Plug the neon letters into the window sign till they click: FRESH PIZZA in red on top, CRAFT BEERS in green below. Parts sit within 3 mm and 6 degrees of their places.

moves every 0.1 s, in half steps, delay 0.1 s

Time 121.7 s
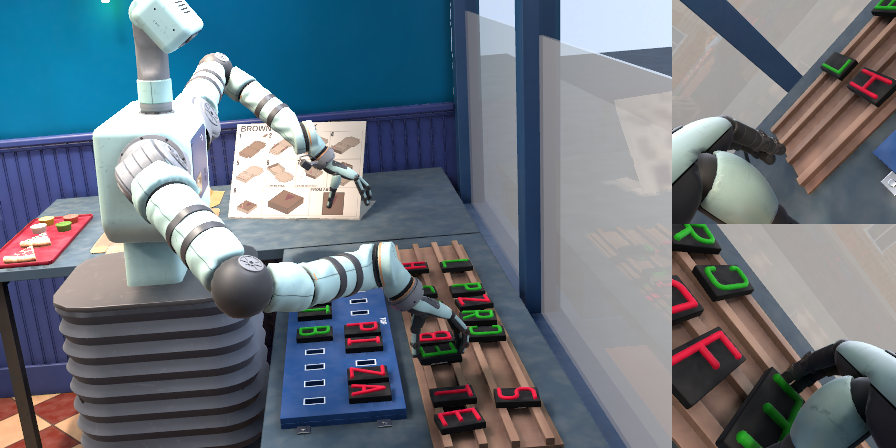C517 R529670586500600499598500521067t513501605i517580606m503581605e454613532 L495649754501600500400501498080t513509604i518413605m503411605e417562780

R444494513500416500500
R446496515500416500500
R444498517502416502500
R444498515502416502500
R446498515502416500500
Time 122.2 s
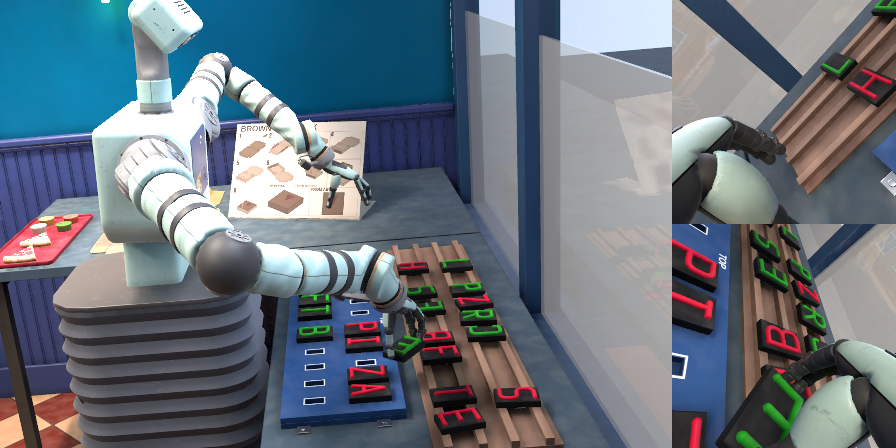C517 R514670591501600499554500584067t513501605i517580606m503581605e452601525 L495649754501600500400501498080t513509604i518413605m503411605e417562780

R446498517502416500500
R444498517500416502500
R442498517500414502500
R444498517500414502500
R444498517500416500500t501543493
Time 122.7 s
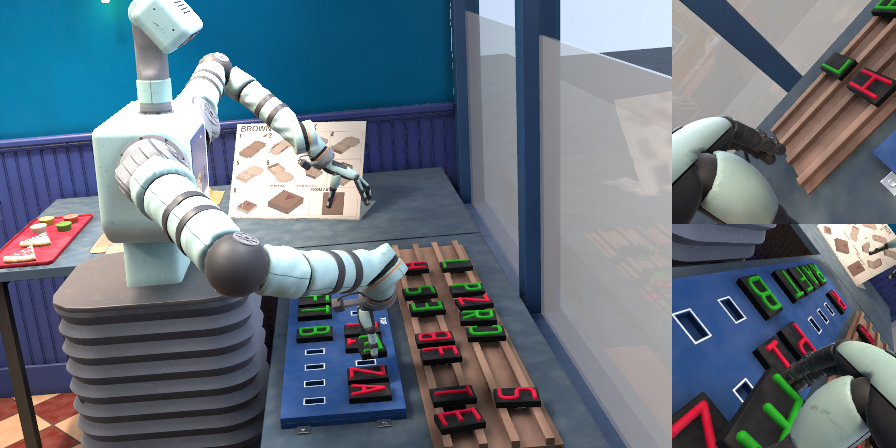C517 R499670595501600500478500598067t513501605i517580606m503581605e454603527 L495649754501600500400501498080t513509604i518413605m503411605e417562780

R444498517500416500500
R444498517498414502500
R444498517498414502500
R444500515500416502500
R444504515500418500500
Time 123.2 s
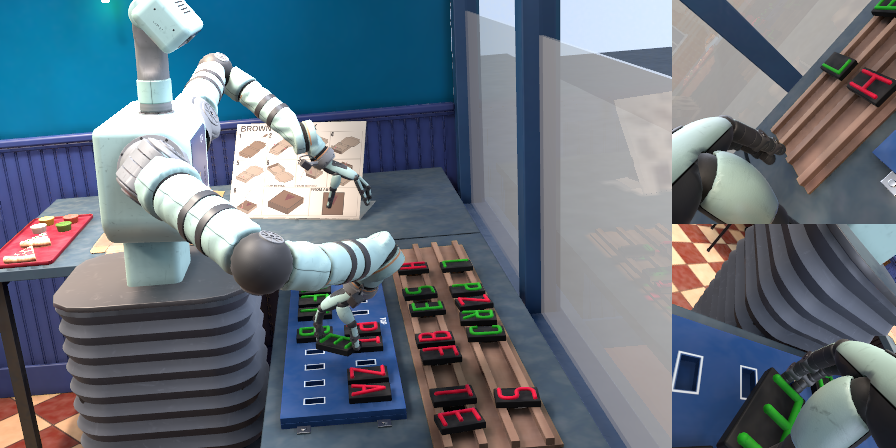C517 R485670600501600501415500553067t511500605i517580606m503581605e462605534 L495649754501600500400501498080t513509604i518413605m503411605e417562780

R450508515498426500500
R458512511498438500500
R472512508500458500500
R484508504500478500500
R492504500
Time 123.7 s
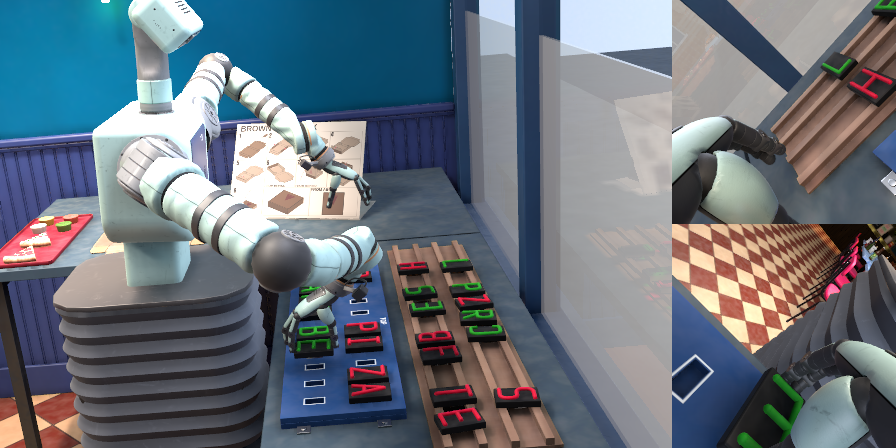C517 R474673603501600501400501500067t511500605i517580606m503581605e469608542 L495649754501600500400501498080t513509604i518413605m503411605e417562780

Rt504543493
R498498498500500502500
hold
R500498500500500500500
hold
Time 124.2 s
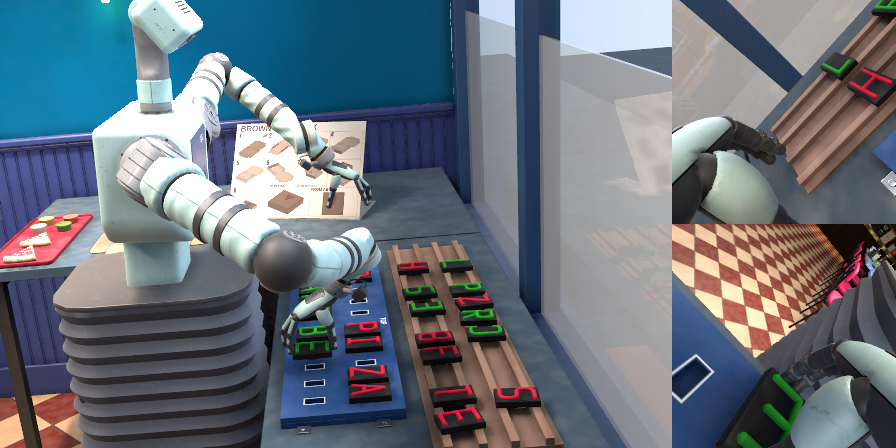C517 R474673603500600500400500498067t512500605i517580606m503581605e469609543 L495649754501600500400501498080t513509604i518413605m503411605e417562780

R504504496
R508510496500502498500
R506510496
R504508496
R502510498
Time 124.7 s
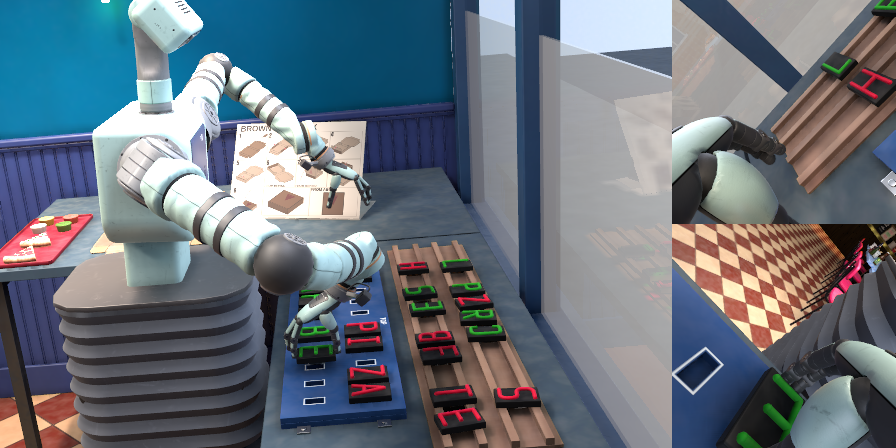C517 R475676603501600500400501499067t512500605i517580606m503581605e469610544 L495649754501600500400501498080t513509604i518413605m503411605e417562780

R498512500
R498512500
R498510498
R498514498
R500518498
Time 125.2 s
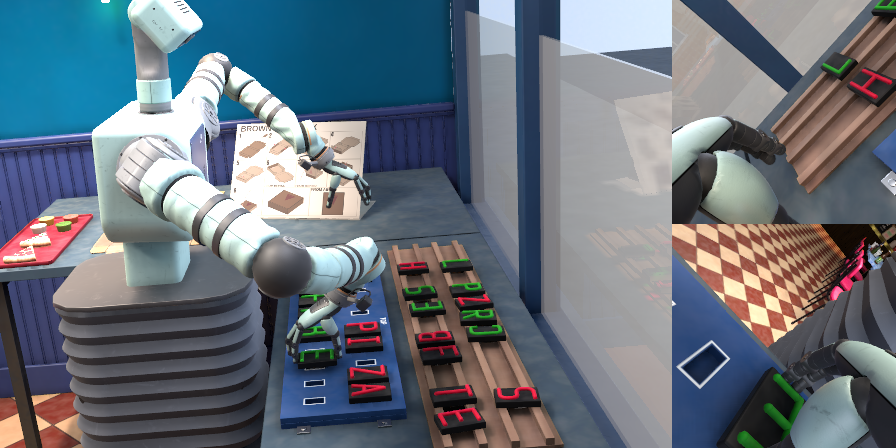C517 R476678603501600500400501499067t512500605i517580606m503581605e469611544 L495649755501600500400501498080t513509604i518413605m503411605e417562780

R500524496
R500526496
R500520498
R500512498
hold
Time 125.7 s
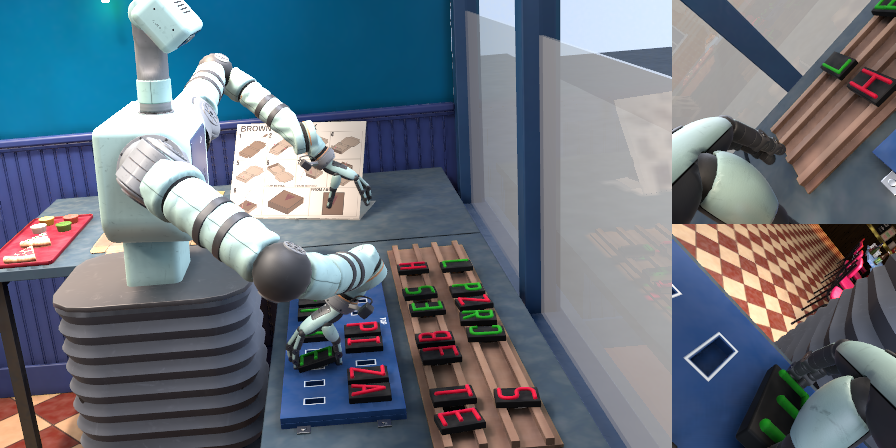C517 R476681603500600501400500499066t512502605i517580605m504581604e468614545 L495649754501600500400501498080t513509604i518413605m503411605e417563780

hold
hold
R498516498
R498520498
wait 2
R498520496
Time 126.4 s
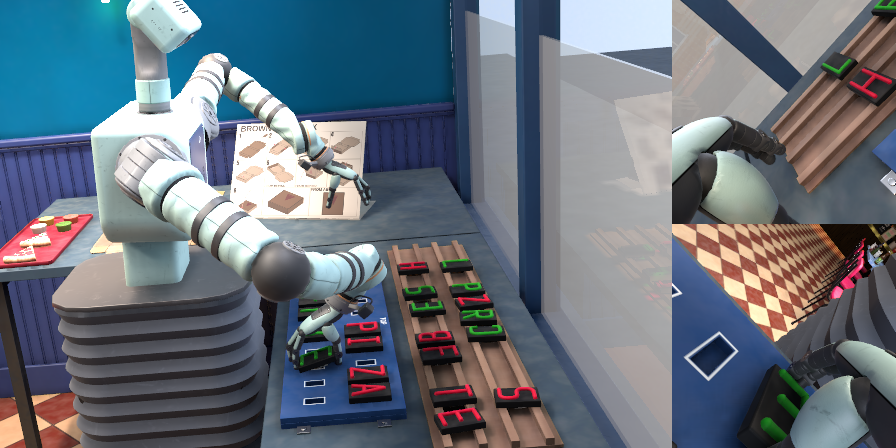C517 R476681603500600501400500499065t513503605i517580605m504581604e468614546 L495649755501600500400501498080t513509604i518413605m503411605e417563780

hold
hold
R498522496
R498524496
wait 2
R498510498t501522499i500485501m500493500
R500498498t500501500i500500501m500500501
R500492500t500499500i500501500m500501500
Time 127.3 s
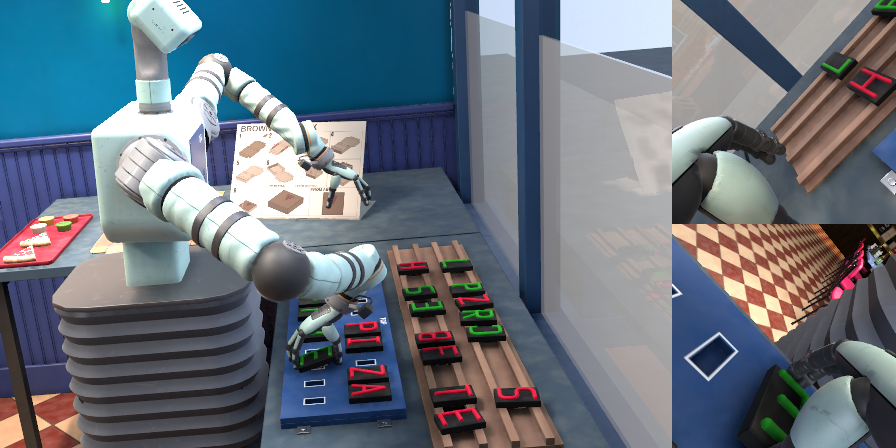C517 R476681603500600500400500499066t512502605i517581605m504581604e468614546 L495649755501600500400501498080t513509604i518413605m503411605e417563780

R498490500t500498500i500501500m500501500
R494486500t500499500m500501499
R492482500t500499500i500501500m500502499
R488478502t500491499i500506499m500507500
R488474502t501490499i500506499m500506501
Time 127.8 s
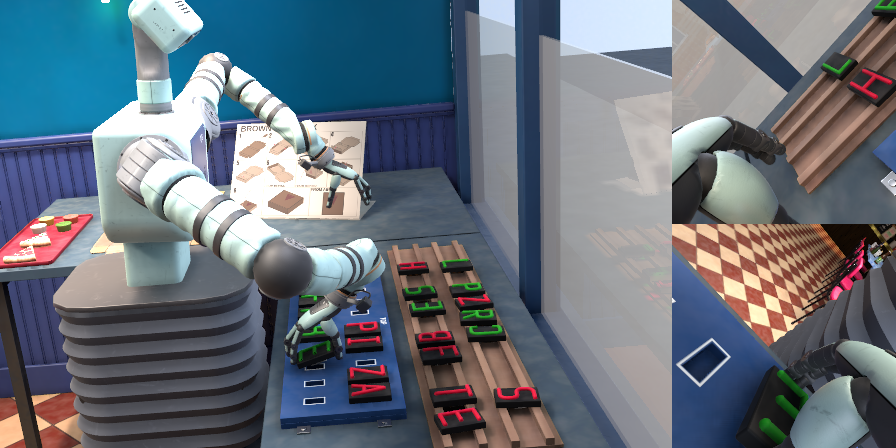C517 R475678603501600500400501499074t512498604i517585605m504584604e469612545 L495649754501600500400501498080t513509604i518413605m503411605e417562780

R492480500t501493499i500503499m500503501
R494488500t500499500i500499501
hold
R498496498
hold
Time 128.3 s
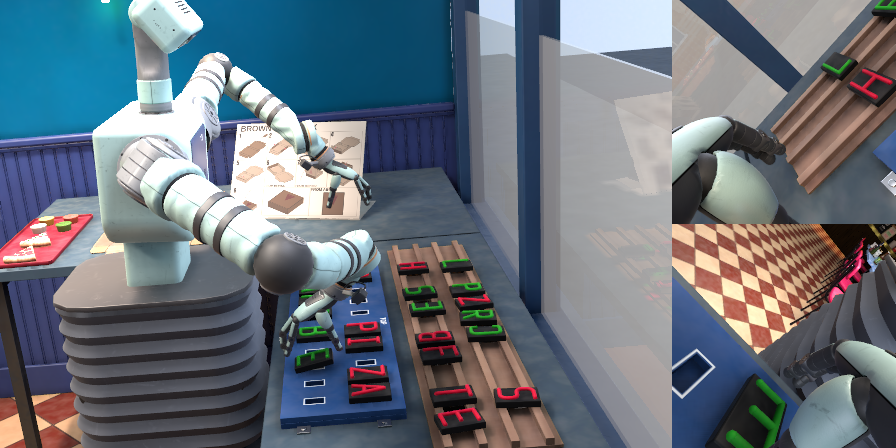C517 R474675604501600500400501499081t513490604i517587605m504589605e469610544 L495649754501600500400501498080t513509604i518413605m503411605e417562780

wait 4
R498500498
hold
hold
hold
Rt504503501i501504499
Rt528520501i501509496m500506499
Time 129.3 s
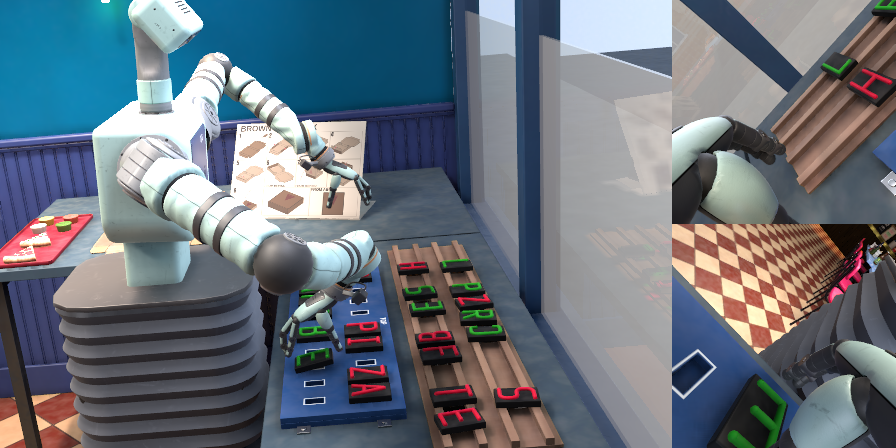C517 R474675603501600500400501499081t513491604i517586605m504589605e469610544 L495649754501600500400501498080t513509604i518413605m503411605e417562780

Rt548545490i503522488m500518496
Rt544567473i504527482m500530489
Rt514574461i504523482m500528486
Rt490556467m500518489
Rt482531482i501506493m500511491
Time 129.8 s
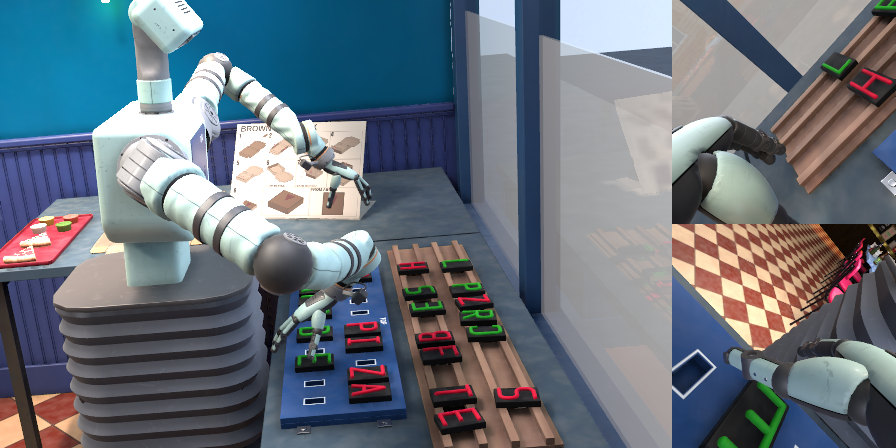C517 R474675603501600500400501499048t567555581i521614589m503617596e469610544 L495649754501600500400501498080t513509604i518413605m503411605e417562780

Rt490510495i499500501m500504496
Rt495496504i494482515m500483511
Rt493483510i491454525m500442516
Rt484471510i494433519m501418489
Rt475464501i498444507m502433465
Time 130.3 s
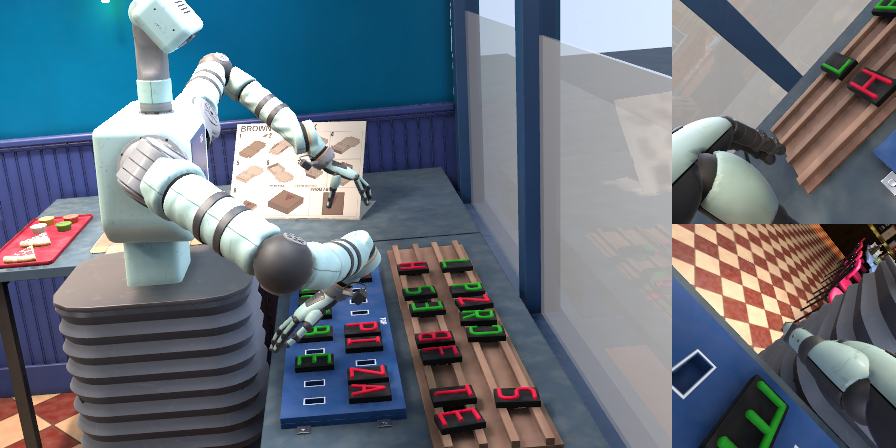C517 R474675603501600500400501499011t548579570i516601598m503604602e469610544 L495649754501600500400501498080t513509604i518413605m503411605e417562780

Rt476469495m502467463
hold
Rt492491497i500495499m500498494
Rt496495498i500496499m500499495
R498500500498498500500i500496499m500500496
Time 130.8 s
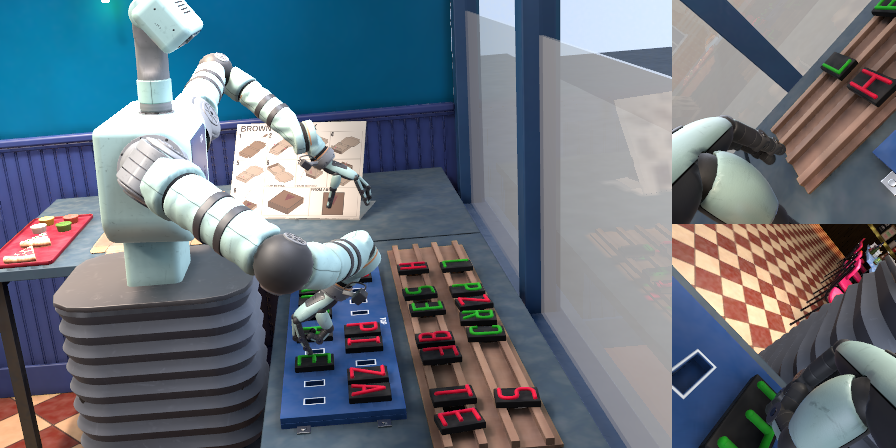C517 R474675603501600500400501499000t520540569i514545606m505537566e469610544 L495649754501600500400501498080t513509604i518413605m503411605e417562780

R496504500498498502500t498498499i500496499
R496508500i500496499
R498510498i500499500
R498510498
R498510498
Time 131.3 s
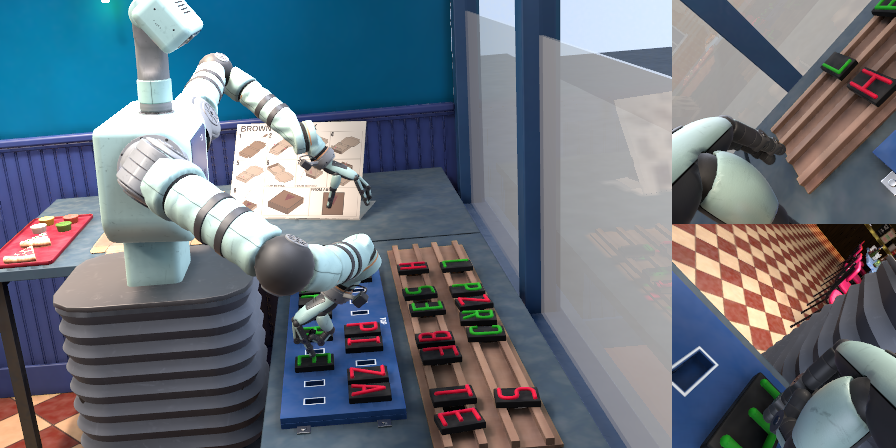C517 R473677604500600499400500498000t518537568i515539604m505537563e469611545 L495649754501600500400501498080t513509604i518413605m503411605e417562780

R498514498
R500516498 L500498498
R502522498
R504526496
R504498498
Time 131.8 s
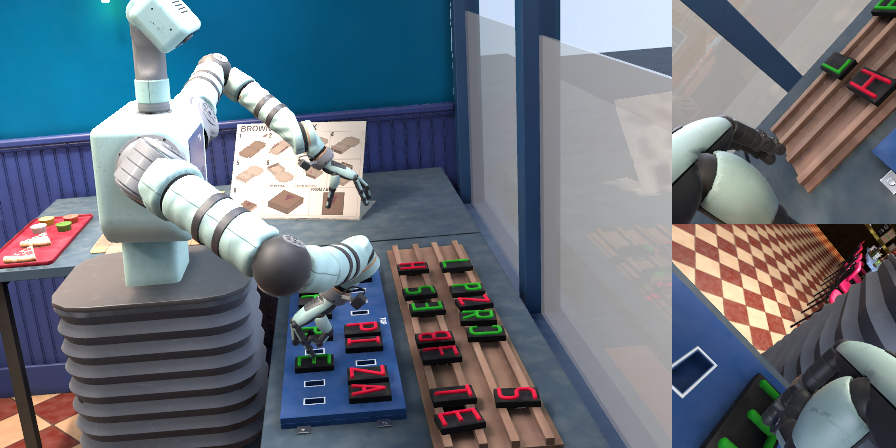C517 R473677604500600499400500498000t518537567i515536603m505537563e469611545 L495649755501600500400501498080t513509604i518413605m503411605e417563781

hold
Ri499504501
hold
hold
hold
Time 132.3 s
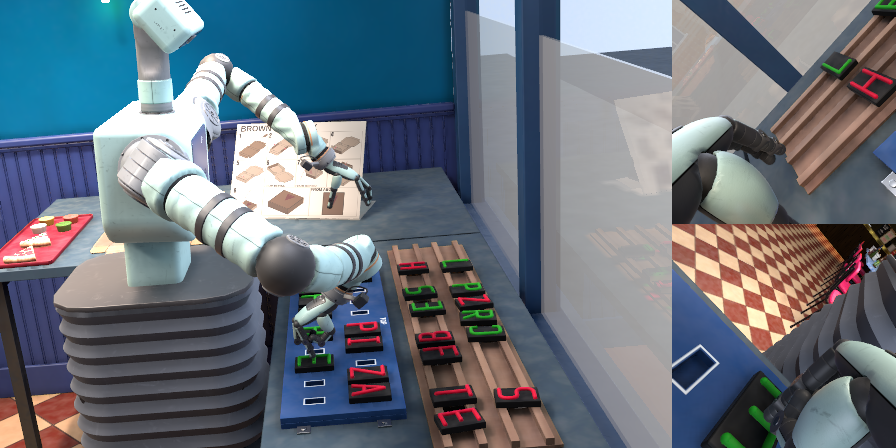C517 R474677604500600499400500498000t517537567i514540604m505537563e470611545 L495649754501600500400501498080t513509604i518413605m503411605e417563780

R500494496i500502501
R500488496502500500500i500502501
R500484496
R498484496
R498488496
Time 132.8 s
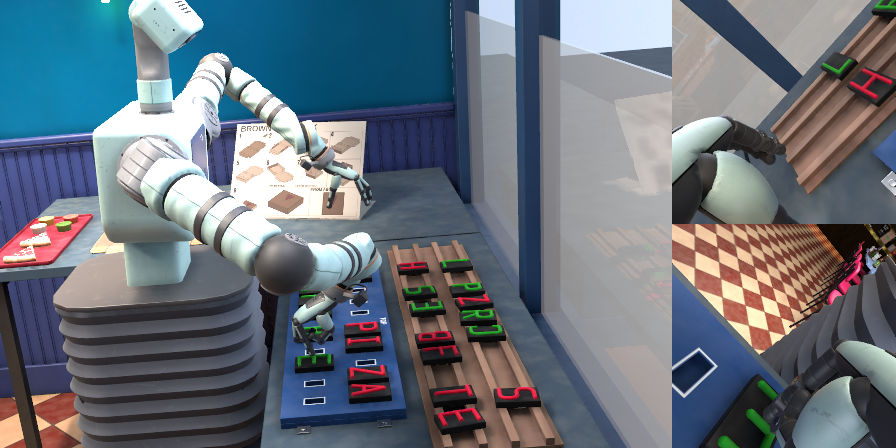C517 R474675603500600500400500498000t518537567i515541605m505537563e469610544 L495649754501600500400501498080t513509604i518413605m503411605e417562780

R498494498
Ri500499500
hold
hold
Rt500500507i499508502m500500503
Rt498493525i499524504m499504519
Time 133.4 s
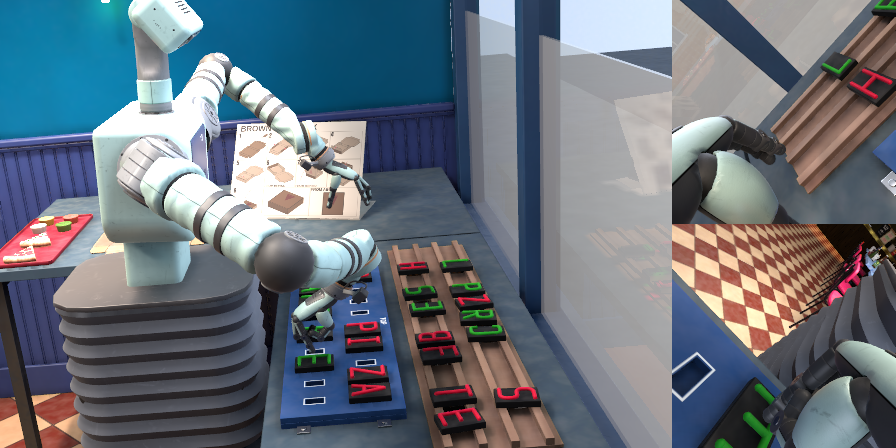C517 R474674603500600500400500498000t517537568i515540605m505537563e470609544 L495649754501600500400501498080t513509604i518413605m503411605e417562780

Rt496472536i501539502m499523537
Rt496457528i502535499m500544537
Rt497461513i503526496m500543523
Rt499475500i502514497m499531507
Rm499517500
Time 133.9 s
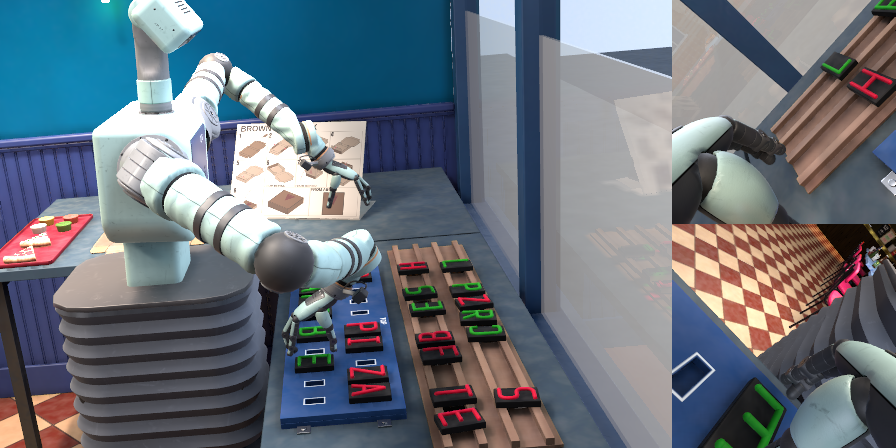C517 R474674603500600500400500498072t513496605i516584606m504578606e470609544 L495649754501600500400501498080t513509604i518413605m503411605e417562780

Rm499508499
hold
R500496498500502498500t500501500i501499500m500500499
R508494494500512498500t500501500m500499500
R520492486500524500500
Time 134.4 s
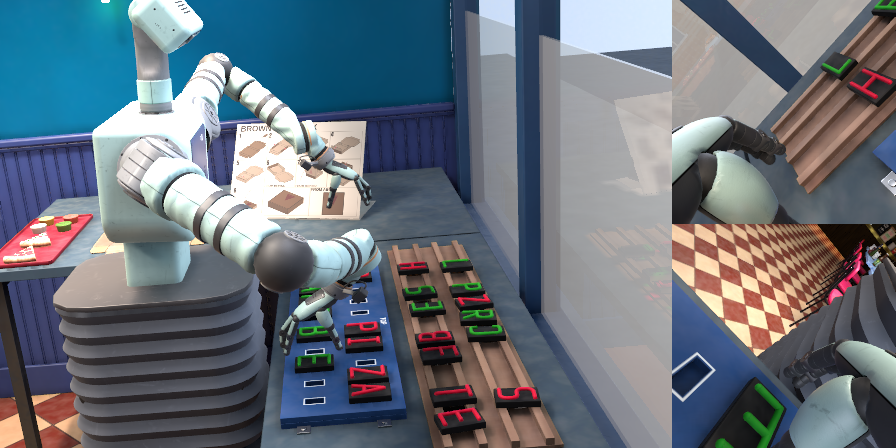C517 R474674603500600500400500500081t513491604i518588604m503589605e470609543 L495649754501600500400501498080t513509604i518413605m503411605e417562780

R542488477500548500500
R563484465500570500500
R573486459502580500500
R575490459502582498500
R575496459500584498500
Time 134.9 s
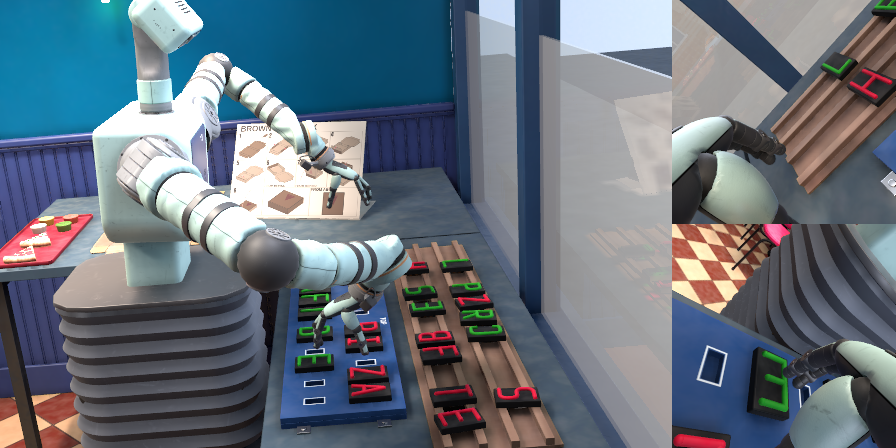C517 R489671595500600500416500554081t513491603i518587604m503588605e464605536 L495649754501600500400501498080t513509604i518413605m503411605e417562780

R575498459500584500500
R575498459500584500500
R577498459500584498500
R577498461500584498500
R575498459500584498500
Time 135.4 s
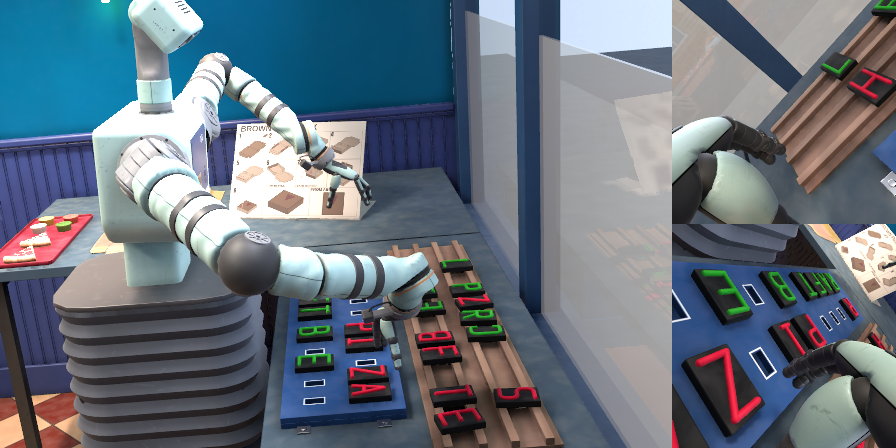C517 R511671584500600500480500598081t513491603i518587604m503588605e458604530 L495649754501600500400501498080t513509604i518413605m503411605e417562780

R575496459500584498500
R575496461500584498500e500486496
R575498461500584498500
R577498461498584498500
R577498461498586498500
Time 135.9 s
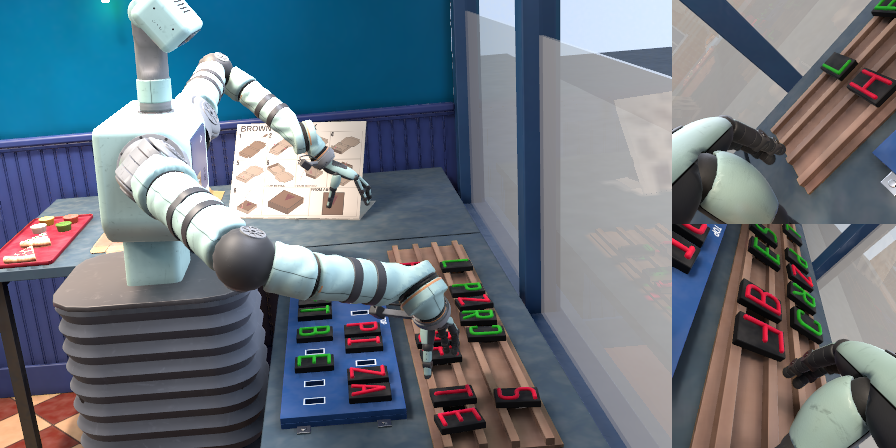C517 R532671573499600500556500583081t513491603i518587604m503588605e457601529 L495649754501600500400501498080t513509604i518413605m503411605e417562780

R577498463500586498500
R575500463500584498500
R573500463498582498500
R569504469498574498500
R556508475498562498500
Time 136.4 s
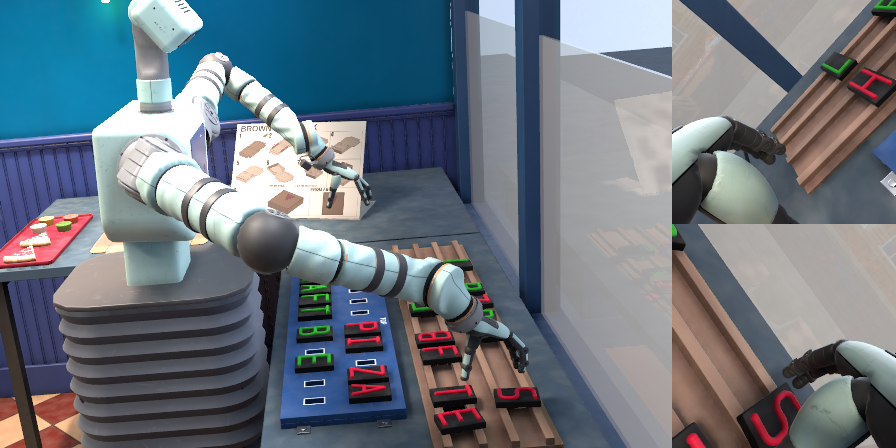C517 R553672562499600501598501518081t513491603i518587604m503588605e466597534 L495649754501600500400501498080t513509604i518413605m503411605e417562781

R536508483498542498500
R518506490498522498500
hold
hold
hold
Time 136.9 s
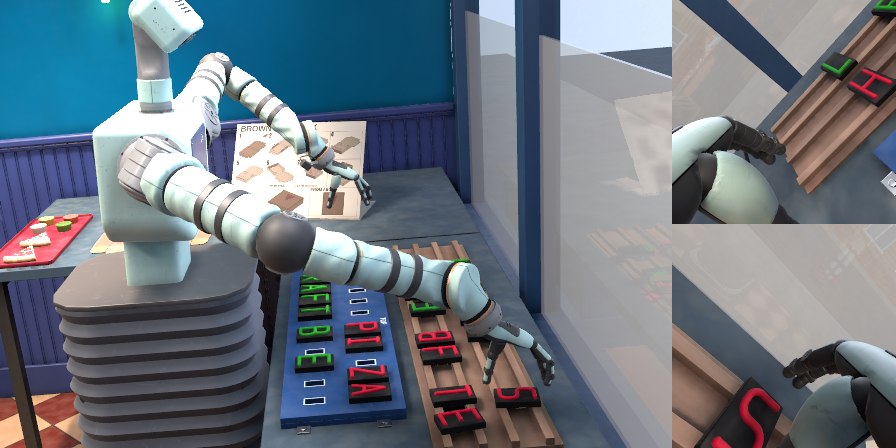C517 R560674559500600500600500491081t513491603i518587604m503588605e471600541 L495649754501600500400501498080t513509604i518413605m503411605e417562780

hold
hold
R498498502500502500500
R498496502
hold
R498496500
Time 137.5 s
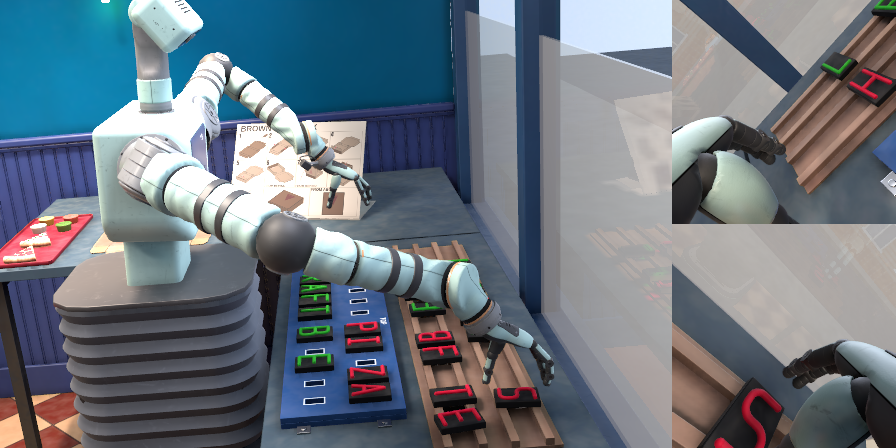C517 R560674559500600500600500490081t513491603i518587604m503588605e471601542 L495649754501600500400501498080t513509604i518413605m503411605e417562780

hold
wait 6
R498510500500498500500
R498522500
R498524500
R498522500
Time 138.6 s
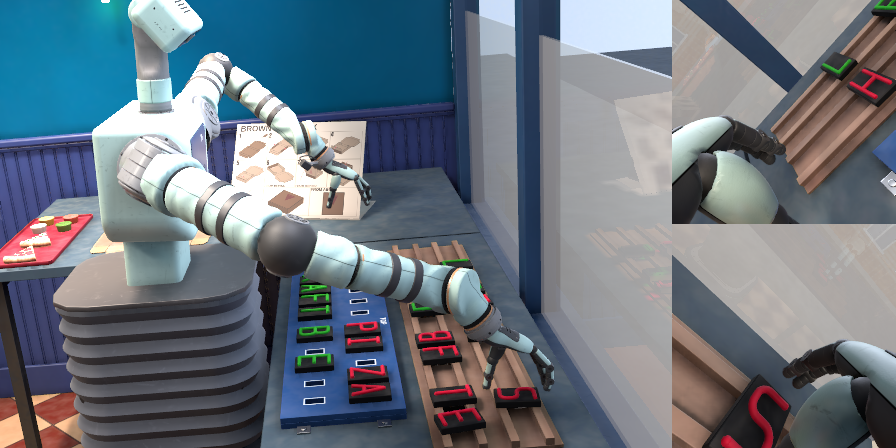C517 R560677559500600500600500491081t513491603i518587604m503588605e472602543 L495649754501600500400501498080t513509604i518413605m503411605e417562780

R498514498
R498506500
hold
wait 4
R498496498
hold
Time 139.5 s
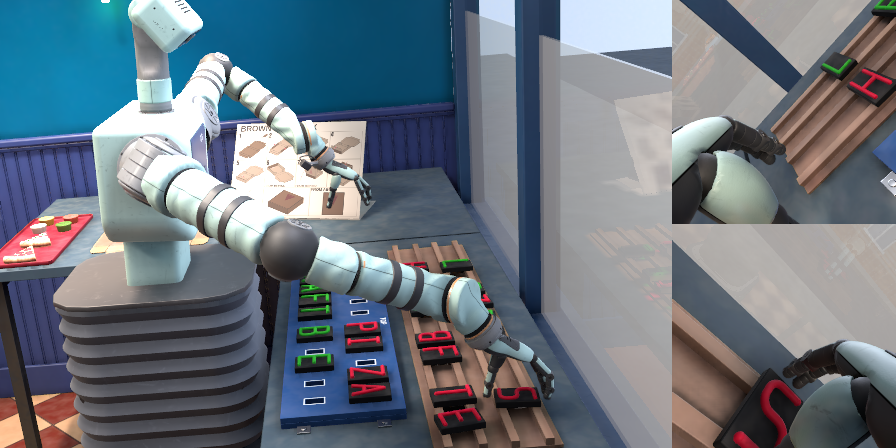C517 R560680559500600500600500491081t513491603i518587604m503588605e472605544 L495649754501600500400501498080t513509604i518413605m503411605e417562780

hold
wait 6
R496500500t500503501i500498501m500499500
R496502502t500511501i500490501m500493500
Rt500514501i500486501m500488500
Rt500508500m500488500
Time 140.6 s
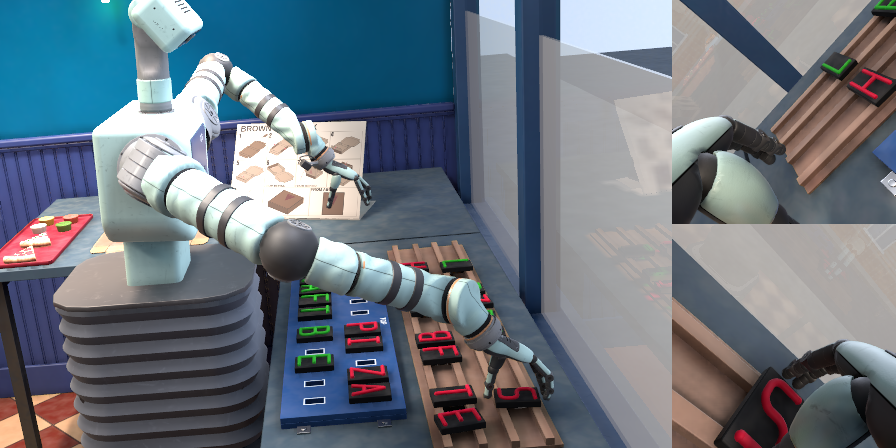C517 R560681559500600500600500491081t513492604i518586605m503588605e472605544 L495649754501600500400501498080t513509604i518413605m503411605e417562780

Rt500507501i499497501m500501500
R498494500t501525501i499487502m500497501
R498482500t502542496i499476500m500491500
R496470502t502544493i499470499m500486499
R490458512i499469498m500484499
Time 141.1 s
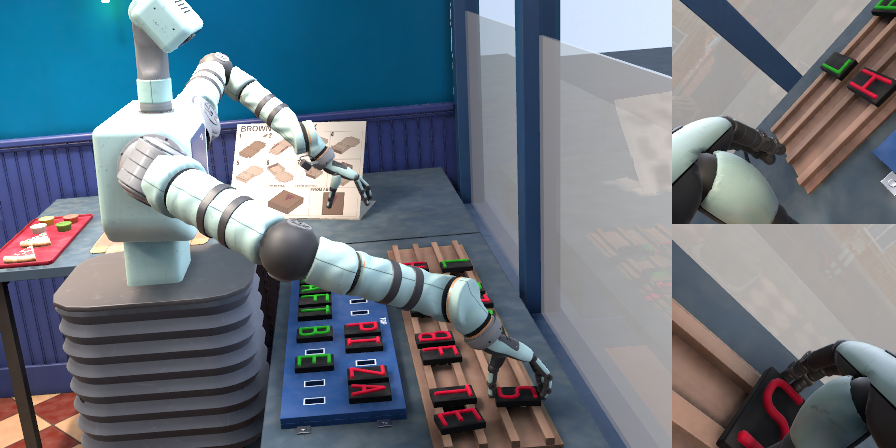C517 R560680560500600500600500491068t513501605i518581606m503582606e472604544 L495649754501600500400501498080t513509604i518413605m503411605e417562780

R482450528t503542492
R465458559500498500500e494474482
R450474589e496484490
R444486603500496500500
R442494607
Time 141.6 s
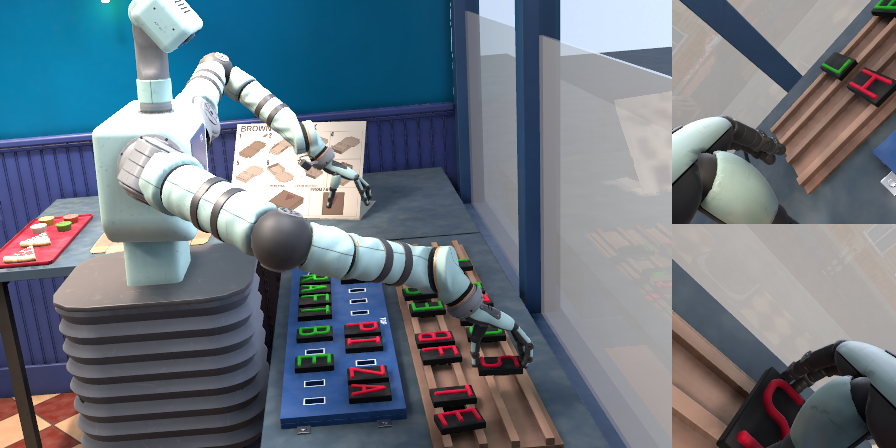C517 R553670572501600500600499492067t513501605i517580606m503581606e470598539 L495649754501600500400501498080t513509604i518413605m503411605e417562780

R442498607
R440498607502498502500
R440498605502496502500e519520532
R442498605500496500500e523520540
R442498605500496500500e525526548
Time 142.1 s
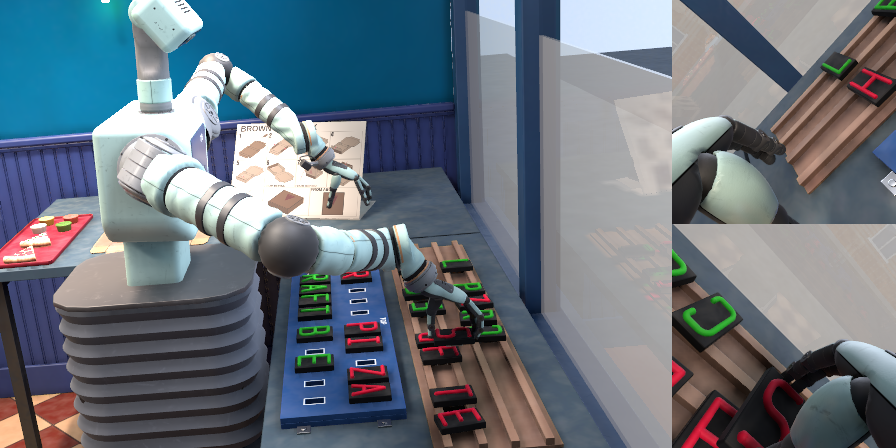C517 R539669599500600500600500494067t513501605i517580606m503581606e472603544 L495649754501600500400501498080t513509604i518413605m503411605e417562780

R442496605e525528556
R442498605e523530564
R442498605500496500500e521530572
R442498605e519530578
R440496605e517530584
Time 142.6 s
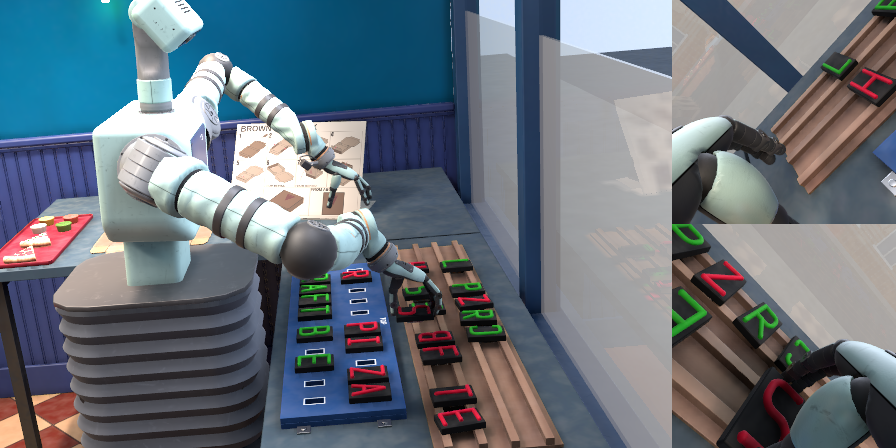C517 R522670631501600500600499497067t513501605i517580606m503581606e479611560 L495649754501600500400501498080t513509604i518413605m503411605e417562780

R440496605500496502500e510530590
R442498603e504526594
R442500603502498500500e498524598
R442502601502498500500e492522600
R448506591502496500500e486518592
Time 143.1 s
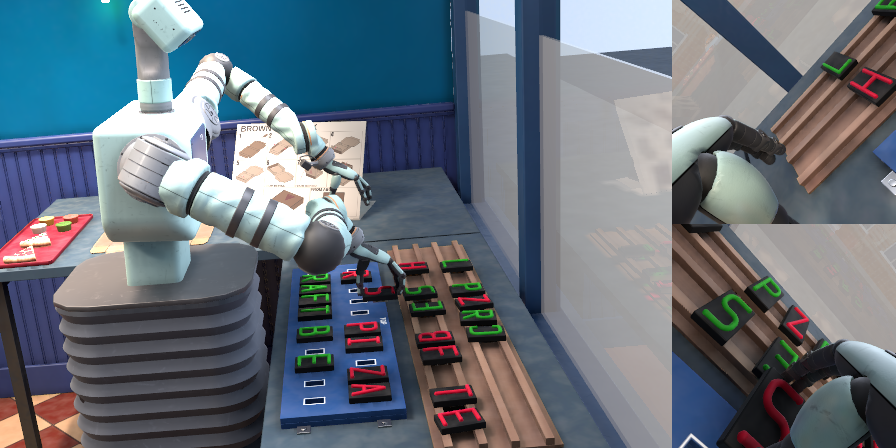C517 R506670660500600500600500500067t513501605i517580606m503581606e481618585 L495649755501600500400501498080t513509604i518413605m503411605e417562780

R457512577e483514578
R471512550
R484508522
R492502506
hold
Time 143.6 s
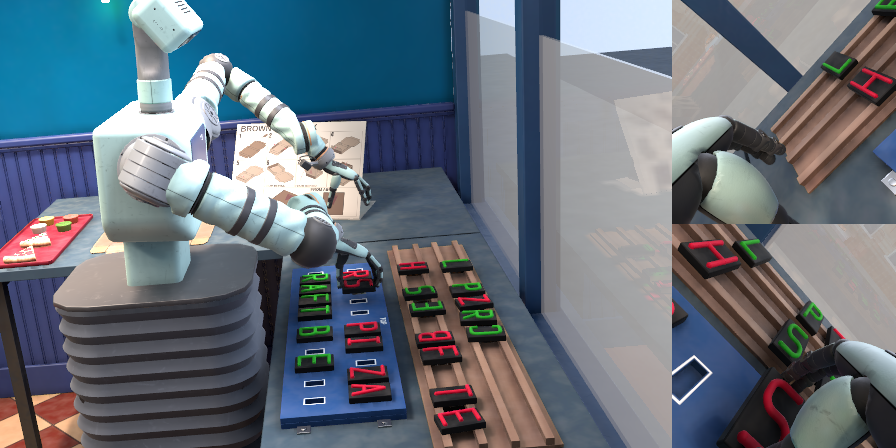C517 R497673678500600500600500501067t513501605i517580606m503581606e477622603 L495649755501600500400501498080t513509604i518413605m503411605e417562780

hold
R498496498500500498500
hold
hold
hold
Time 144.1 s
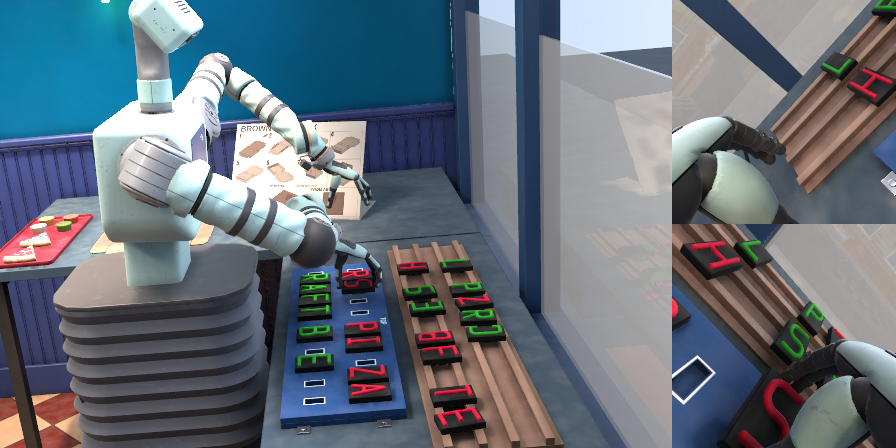C517 R497673679501600500600499501067t513501605i517580606m503581606e477622603 L495649755501600500400501498080t513509604i518413605m503411605e417562780

hold
R500498496
hold
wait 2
R496508498
R496516500498500502500
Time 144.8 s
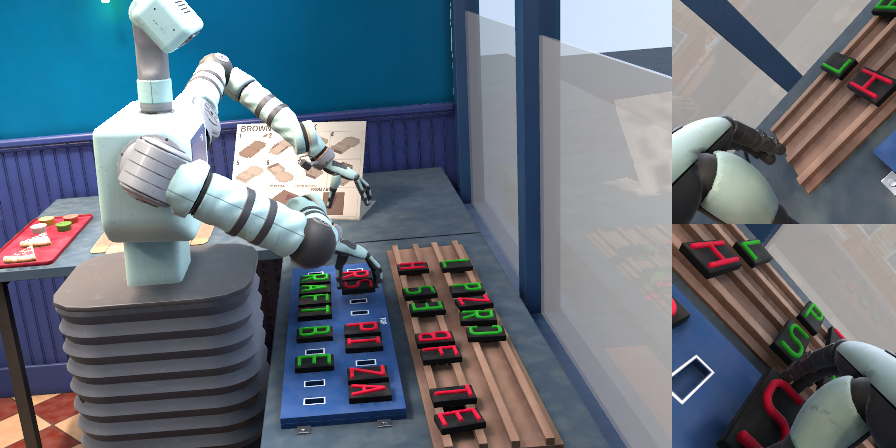C517 R497673678501600500600499501067t513501605i517580606m503581606e477622603 L495649754501600500400501498080t513509604i518413605m503411605e417562780

R496516500
R498514498
R498512498
R498510498
R498510498
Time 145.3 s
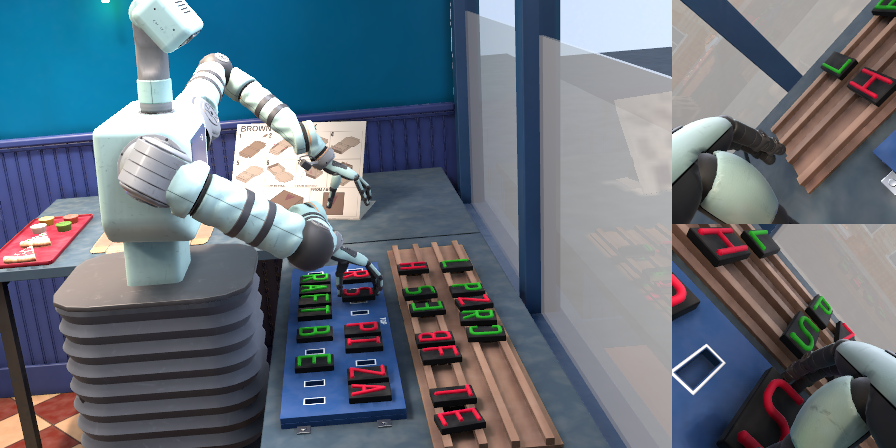C517 R497678678500600499600500501067t513501605i517580606m503581606e476624604 L495649755501600500400501498080t513509604i518413605m503411605e417562780

R498512498t502542492i500469498
R498512498
R496514498
R498516498
R498518498t503543492i499471498m501486499
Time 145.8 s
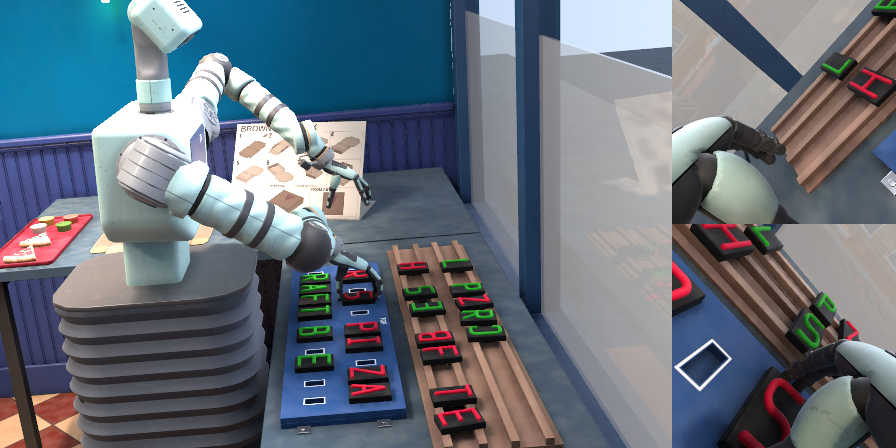C517 R497680679500600500600500501067t513501605i518580606m503581605e475625604 L495649754501600500400501498080t513509604i518413605m503411605e417563780

hold
hold
hold
R498506496t501523499i500485501m500493500
R498498498500500500500t501500500i500500501m500500501
R498496498t500499500i500501500m500501500
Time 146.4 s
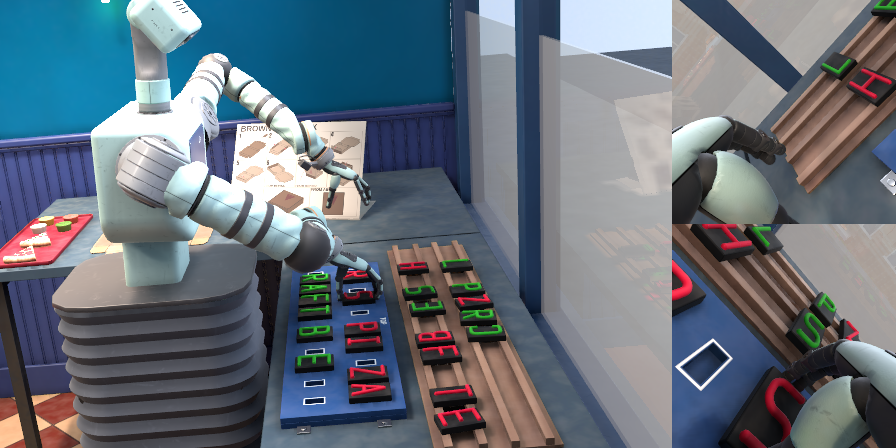C517 R497681679500600500600500501068t513501605i518581605m503582605e475625604 L495649754501600500400501498080t513509604i518413605m503411605e417563780

R498492498t500499500i500501500m500501500e504492500
R498482498t500499500i500501500m500502500
R500472498t500498500i500502500m500502500
R510466498t500493499i500505499m500506500
R526462498500498500500m500504500
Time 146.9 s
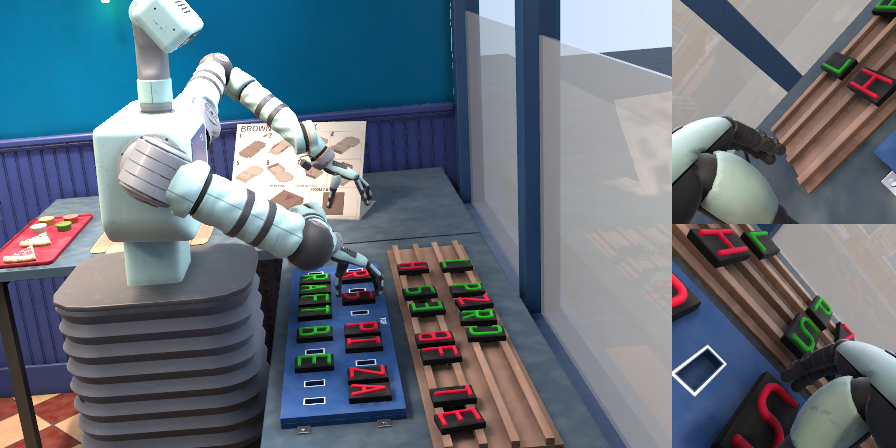C517 R497678679500600500600500501074t512497604i518584605m503584605e476623604 L495649755501600500400501498080t513509604i518413605m503411605e417562780

R556468501
R582478503500498500500i500501500
R596488504500496500500e520462514
R598498502502496500500e516464520
R588504502502496500500
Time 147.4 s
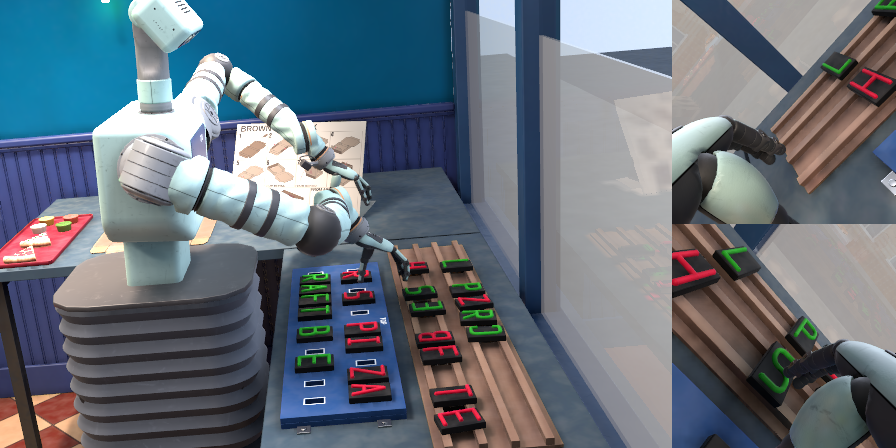C517 R514671680500600499600500503081t512491603i518588604m503588605e481616605 L495649755501600500400501498080t513509604i518413605m503411605e417562780

R572506501
R546508499
R522506498
R508502498
hold
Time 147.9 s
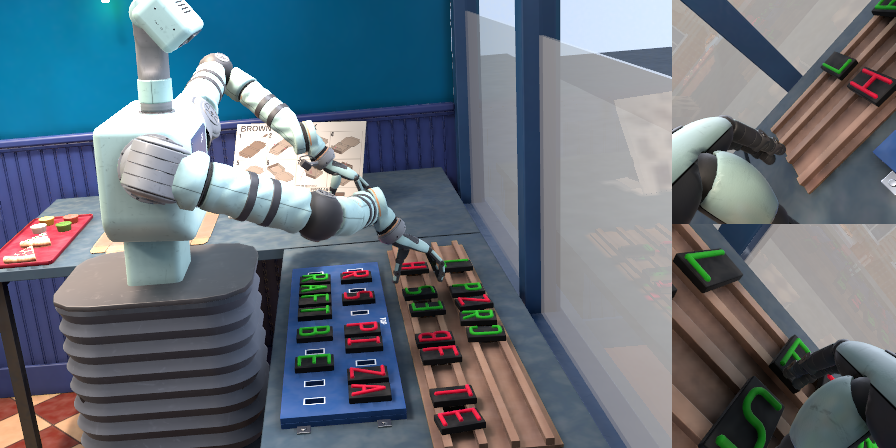C517 R531674680499600500600501505081t512491603i518588605m503588605e481612611 L495649755501600500400501498080t513509604i518413605m503411605e417562780

hold
hold
R496508500500498498500
R496520500
R496522500
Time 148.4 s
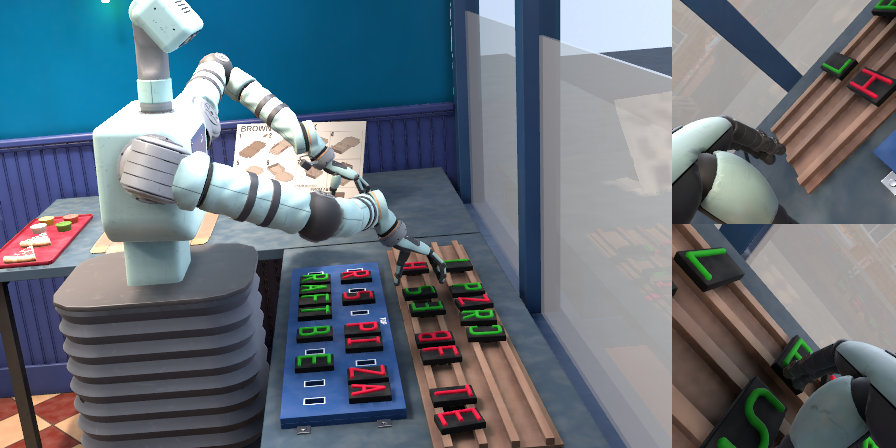C517 R531676680500600500600500506081t512491603i518588605m503588605e481612611 L495649754501600500400501498080t513509604i518413605m503411605e417562780

R496520498
R498514498
R498506498
R498500498
hold
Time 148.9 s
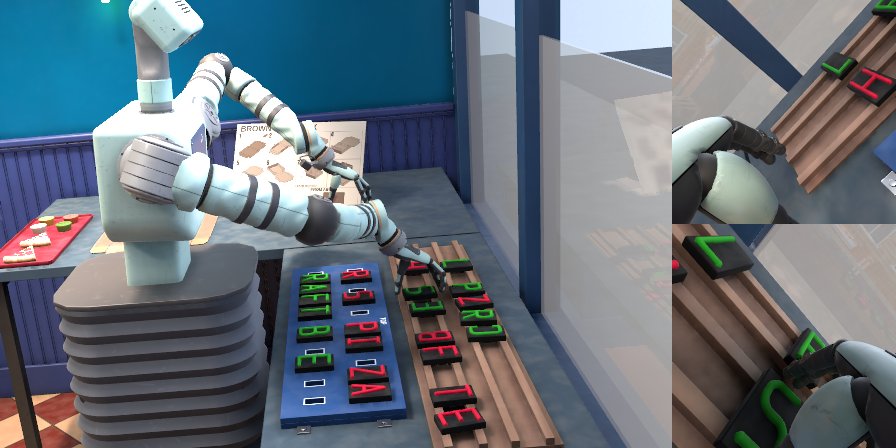C517 R531680681500600500600500506081t512491603i518588605m503588605e479615613 L495649755501600500400501498080t513509604i518413605m503411605e417562780

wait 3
R498500498t500510501i500494501m500494500
R498502496t500514501i500488501m500489500
Rt500508501i500488500m500488500
Rt500501500i500498500m501500500
Rt501518501i500493502m500498500
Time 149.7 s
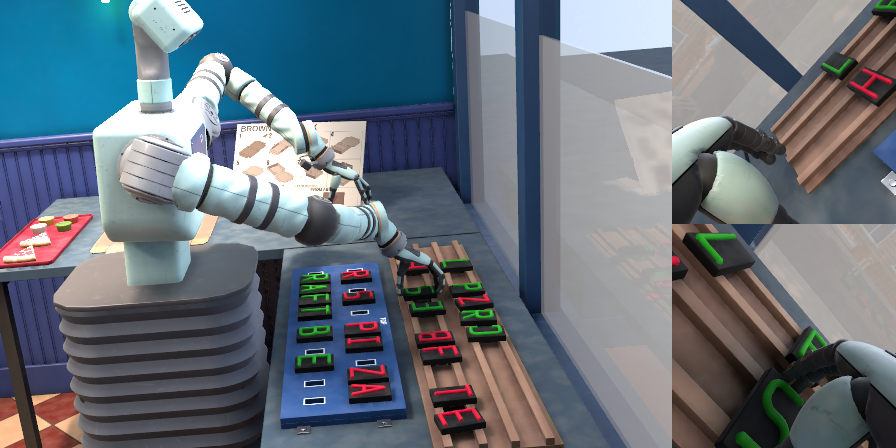C517 R531681680500600500600500506070t512497604i518580605m503580605e479615613 L495649755501600500400501498080t513509604i518413605m503411605e417562780

R498492498t502537498i500483502m500493500
R498482498t503546492i499472500m500486499
R496470496i499470499m500484499
R490458484i499469499m500483499e519484470
R481450466
